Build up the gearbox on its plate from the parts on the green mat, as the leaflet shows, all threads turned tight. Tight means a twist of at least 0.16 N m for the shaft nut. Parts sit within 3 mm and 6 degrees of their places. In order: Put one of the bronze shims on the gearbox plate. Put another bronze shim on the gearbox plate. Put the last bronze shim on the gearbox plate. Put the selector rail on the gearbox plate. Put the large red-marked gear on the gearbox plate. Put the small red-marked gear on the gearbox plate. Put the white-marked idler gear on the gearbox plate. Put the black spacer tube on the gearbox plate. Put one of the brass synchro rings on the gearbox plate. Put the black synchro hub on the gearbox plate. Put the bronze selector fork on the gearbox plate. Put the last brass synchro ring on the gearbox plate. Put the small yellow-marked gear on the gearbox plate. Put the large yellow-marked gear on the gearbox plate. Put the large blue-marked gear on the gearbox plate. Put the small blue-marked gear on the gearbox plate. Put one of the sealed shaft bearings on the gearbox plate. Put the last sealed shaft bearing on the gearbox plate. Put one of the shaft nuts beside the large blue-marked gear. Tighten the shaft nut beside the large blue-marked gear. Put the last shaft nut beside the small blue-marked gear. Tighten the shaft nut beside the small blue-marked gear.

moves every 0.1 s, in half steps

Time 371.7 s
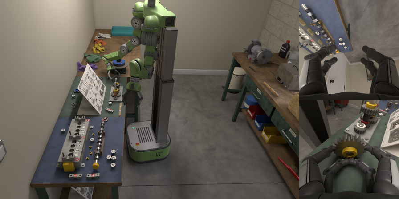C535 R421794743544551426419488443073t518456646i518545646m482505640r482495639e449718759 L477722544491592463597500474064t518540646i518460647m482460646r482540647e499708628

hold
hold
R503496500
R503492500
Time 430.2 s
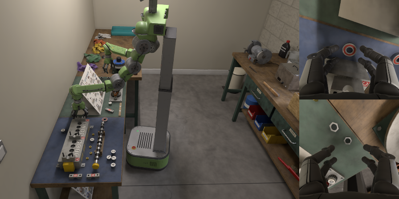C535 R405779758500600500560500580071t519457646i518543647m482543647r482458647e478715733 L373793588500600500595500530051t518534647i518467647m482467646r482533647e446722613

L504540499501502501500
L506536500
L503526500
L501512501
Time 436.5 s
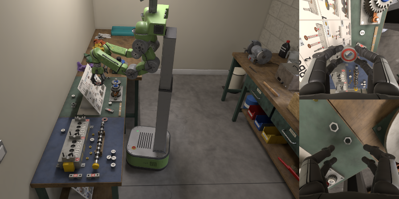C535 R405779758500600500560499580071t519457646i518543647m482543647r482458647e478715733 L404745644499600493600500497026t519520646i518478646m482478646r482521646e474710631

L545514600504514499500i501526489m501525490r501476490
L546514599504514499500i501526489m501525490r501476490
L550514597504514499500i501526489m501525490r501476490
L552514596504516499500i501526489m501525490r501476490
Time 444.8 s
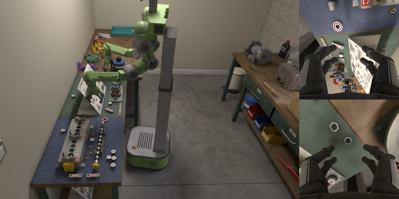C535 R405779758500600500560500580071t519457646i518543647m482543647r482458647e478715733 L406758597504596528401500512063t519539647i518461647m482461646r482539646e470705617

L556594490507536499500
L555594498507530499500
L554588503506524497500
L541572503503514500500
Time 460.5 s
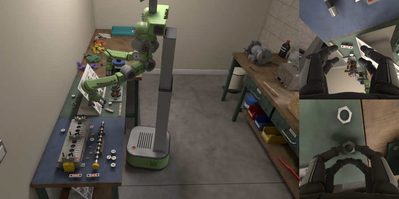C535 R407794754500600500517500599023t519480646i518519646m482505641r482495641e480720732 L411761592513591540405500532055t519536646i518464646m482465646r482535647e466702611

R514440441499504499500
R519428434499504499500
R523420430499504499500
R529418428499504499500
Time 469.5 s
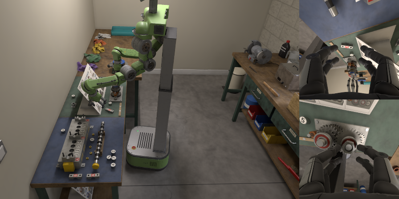C535 R435763698500600500472500596039t519473646i518527647m482526646r482474646e505710728 L411761592513591540405500532055t519536646i518464646m482465646r482535647e466702611

R500500506500466500500
hold
hold
hold
Rt500505500i500494500m500495500r500505500
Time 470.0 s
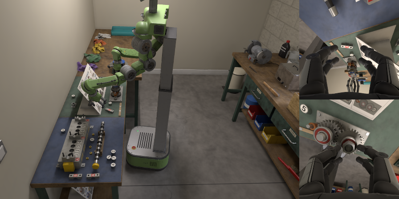C535 R435763698500600500458500591039t519473646i518527647m482526646r482474646e505710728 L411761592513591540405500532055t519536646i518464646m482465646r482535647e466702611

Rt500510500i500488500m500489500r500511500
Rt500511500i500488500m500488500r500512500
Ri500489500m500489500r500511500
Rt500511496i500483493m500486494r500514494
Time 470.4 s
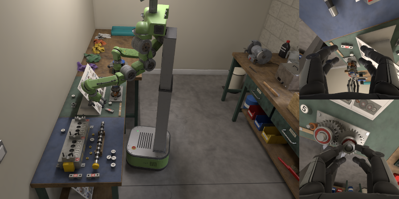C535 R435763698500600500458500591026t519479647i518521648m482515647r482485647e505710728 L411761592513591540405500532055t519536646i518464646m482465646r482535647e466702611

R503500503t500523489i500466481m500473484r500527484
Rt500532481i500455469m500465474r500535474
Ri500456471m500473480r500527480
R504498499500514500500t499535481i500454470m500470480r500530480
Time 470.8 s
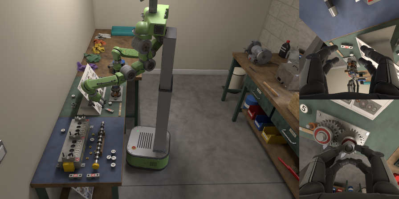C535 R435764698500600500458500591023t519480646i518519647m482505640r482495640e506710728 L411761592513591540405500532055t519536646i518464646m482465646r482535647e466702611

R504498496500536500500m500471481r500529481
R505498490500564500500
R505498487500594500500
R502498485499610501500
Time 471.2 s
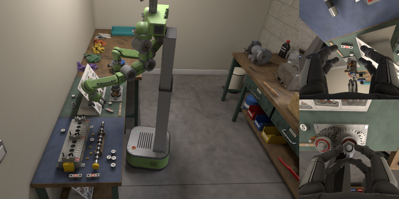C535 R435764696500600500502500600023t518480646i518519647m482505641r482495641e505712727 L411761592513591540405500532055t519536646i518464646m482465646r482535647e466702611

R499498484499616501500
R495498486500616500500
R491498487500616500500
R488498489500618500500
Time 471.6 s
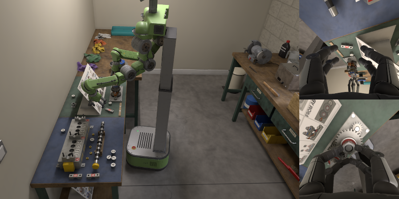C535 R433764693500600500577500564023t518480646i518519647m482505641r482495641e501717726 L411761592513591540405500532055t519536646i518464646m482465646r482535647e466702611

R486498494500618500500
R485498498500616500500
R484498501500616500500
R486498505501616501500
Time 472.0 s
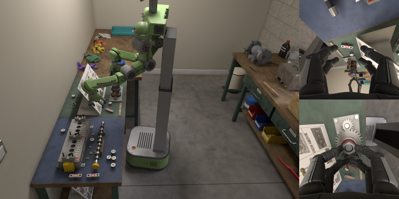C535 R430764692500600500598500482023t518480646i518519647m482505641r482495641e497721724 L411761592513591540405500532055t519536646i518464646m482465646r482535647e466702611

R485498508501616501500
R487498512499616501500e487510495
R489498515499616501500e493502498
R494498517500616500500e496498498
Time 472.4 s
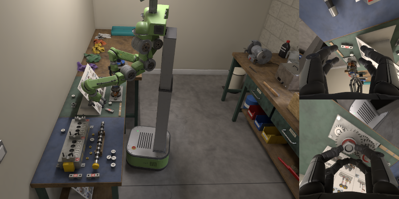C535 R427764694500600500550500413023t518480646i518519647m482505641r482495641e495724723 L411761592513591540405500532055t519536646i518464646m482465646r482535647e466702611

R496498520500616500500e499498501
R499498520500616500500t501534482i499453470e503498503
R505498520500616500500i499453470e506498503
R509498519500616500500i499453470e508500503
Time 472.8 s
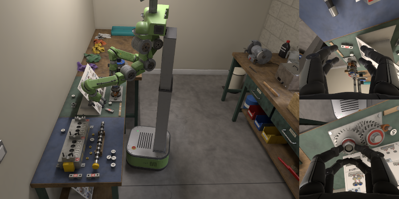C535 R427764698500600500466500406023t518481646i518519647m482505641r482495641e496724724 L411761592513591540405500532055t519536646i518464646m482465646r482535647e466702611

R512498516501616499500i499453470e510500505
R515498513501616499500i498453470e513498505
R516498512500616500500i498453470e515498505
R517498509500602500500i498453470e515498505
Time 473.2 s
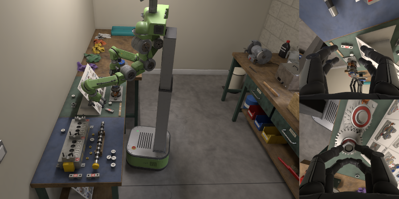C535 R429764701501600500406500465023t519480646i518519647m482505641r482495641e498724725 L411761592513591540405500532055t519536646i518464646m482465646r482535647e466702611

R515498505500580500500i498453470e511500503
R510498502500552500500i498453470
Ri498453469
R503498503500504500500i498453470
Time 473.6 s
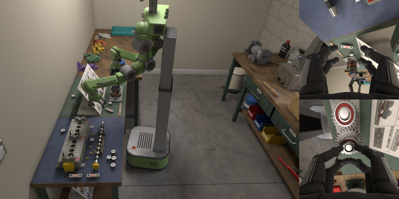C535 R431764701500600500400500505023t519480646i518519647m482505641r482495641e500724725 L411761592513591540405500532055t519536646i518464646m482465646r482535647e466702611

R503498503500500500500i498453470
Ri498453470
Rt500518493i499473488m500484491r500516491
Rt500499500i500499500m500499500r500501500
Ri500501500m500501500r500499500
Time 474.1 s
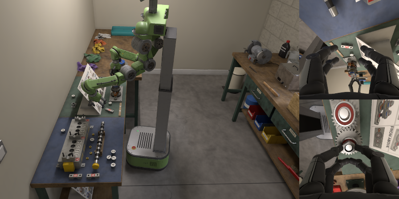C535 R431764701500600500400500505025t519479646i518520647m482505642r482494642e500724725 L411761592513591540405500532055t519536646i518464646m482465646r482535647e466702611

Rt500499500i500501500m500501500r500499500
Rt500499500i500501500m500501500r500499500
Rt500498500i500501500m500502500r500498500
Rt500493500i500506499m500513502r500487502
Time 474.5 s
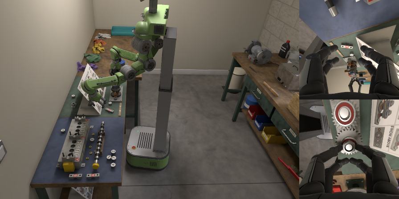C535 R431764701500600500400500505030t519477646i518523647m482508642r482492642e500724725 L411761592513591540405500532055t519536646i518464646m482465646r482535647e466702611

Ri500506499m500516503r500485503
Rt500497500i500504499m500515503r500485503
Rt500501500i500501500m500510503r500490503
R500498500500488500500
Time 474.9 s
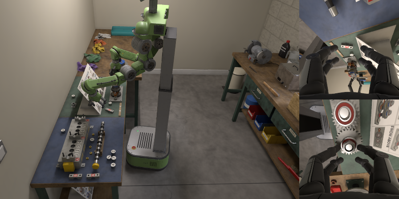C535 R431764701500600500400500504039t519473647i518527647m482525646r482475646e500724725 L411761592513591540405500532055t519536646i518464646m482465646r482535647e466702611

R497498500500466500500r500497501
R492500500500440500500
R487500498500414500500m500501500
R487498495500396500500
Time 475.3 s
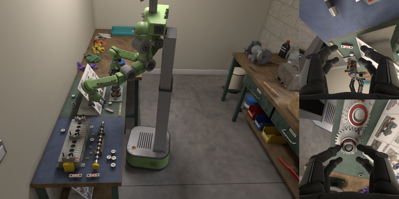C535 R428764701501600500411501454038t519473647i518527647m482526647r482474647e498722725 L411761592513591540405500532055t519536646i518464646m482465646r482535647e466702611

R490498492500392500500
R493500490500392500500
R494500487499390501500
R497498484499390501500
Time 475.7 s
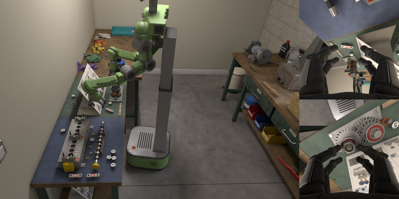C535 R426764698500600500472500404038t519473647i518527647m482527647r482474647e497719724 L411761592513591540405500532055t519536646i518464646m482465646r482535647e466702611

R501498483500392500500e499478499 Le500502500
R505500485500392500500
R506500486500392500500
R511500488500392500500
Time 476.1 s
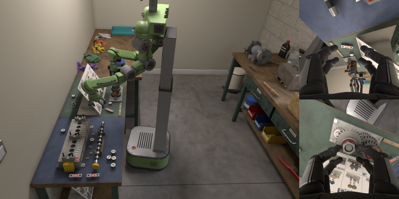C535 R427764694500600501551501414038t519473647i518527647m482527647r482474647e496715724 L411761592513591540405500532055t519536646i518464646m482465646r482535647e466702611

R512498489500392500500
R515498492500390500500
R516498494499390501500
R519500497499392501500
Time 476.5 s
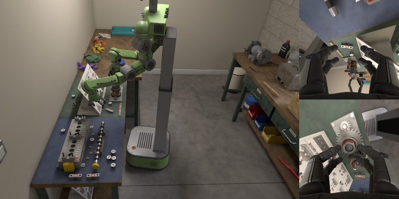C535 R430764692499600500598501478038t519473647i518527647m482527647r482474647e498712725 L411761592513591540405500532055t519536646i518464646m482465646r482535647e466702611

R520500501500392500500
R520498504500392500500
R517498506500392500500e514500506
R517500509500392500500e513506505
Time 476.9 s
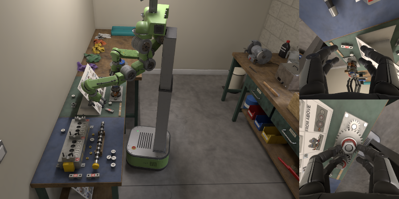C535 R433764693499600500583500556038t519473647i518527647m482527647r482474647e502710726 L411761592513591540405500532055t519536646i518464646m482465646r482535647e466702611

R514500512500392500500e514504506
R511498515500390500500e513500505
R509500516500390500500e510502505
R506500519500392500500e508500503
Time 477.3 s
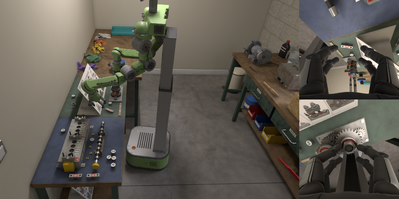C535 R435764696500600500517500599038t519473647i518527647m482527647r482474647e505710727 L411761592513591540405500532055t519536646i518464646m482465646r482535647e466702611

R503498519500392500500e507502502
R501498516500402500500e503502500 Le500494500
R499500511500424500500e501496499
R498498507500452500500
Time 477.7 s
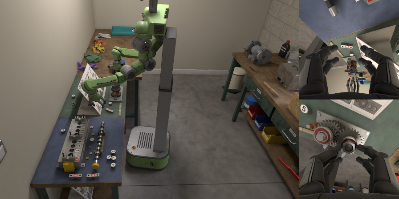C535 R435764699500600499454501589038t519473647i518527647m482527647r482474647e505710728 L411761592513591540405500532055t519536646i518464646m482465646r482535647e466701611

hold
R501500501500496500500
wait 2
Rt500505500i500494500m500494500r500506500
Rt500511500i500489500m500489500r500511500
